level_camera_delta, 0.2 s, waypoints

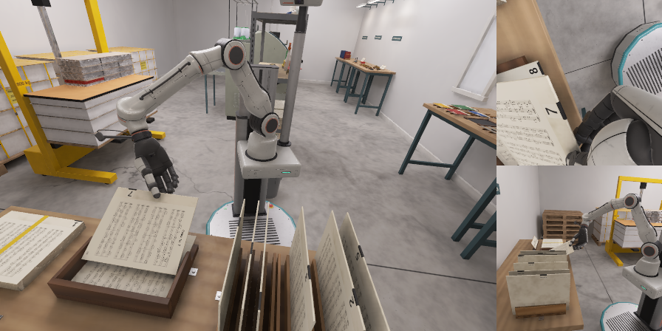R -267 468 572, 50 33 -80, 1 93 38, 0, tips 22 57 176, 30 77 178, 6 75 177, -18 72 172, -39 75 155. Camera 616, 3 51 86, 100 -5 0

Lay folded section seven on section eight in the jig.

R501549507494501501500t501529487i499482493m500492496l500500500
